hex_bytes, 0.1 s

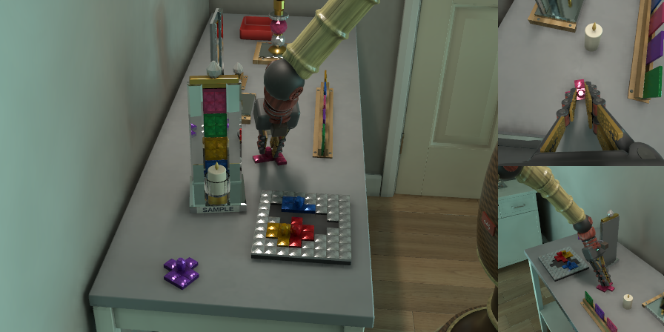R 48 833 1401, -8 86 51, 98 -1 18, 16. Base. Camera 871, 0 54 84, 100 0 0

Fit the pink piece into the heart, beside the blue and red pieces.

8577F97667F88017FFFF7800800800
